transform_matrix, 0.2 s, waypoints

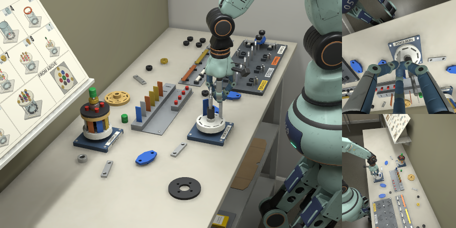R 304 -15 126, -1 -2 -100, 97 24 -1, 0, tips 0 -9 146, 6 4 146, -5 4 146. Base. Camera 636 1422 977, -10 -84 -52, -99 15 -4
matrix: -0.245 0.970 -0.008 0.304 0.969 0.244 -0.019 -0.015 -0.016 -0.013 -1.000 0.126; gripper: 0.000; thumb: 0.000 -0.009 0.146; index: 0.006 0.004 0.146; middle: -0.005 0.004 0.146
base: 0.000 0.000 0.000

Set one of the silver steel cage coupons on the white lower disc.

matrix: -0.245 0.970 -0.008 0.304 0.969 0.245 -0.019 -0.015 -0.016 -0.013 -1.000 0.121; thumb: 0.000 0.004 0.139; index: -0.009 -0.005 0.135; middle: 0.010 -0.005 0.135
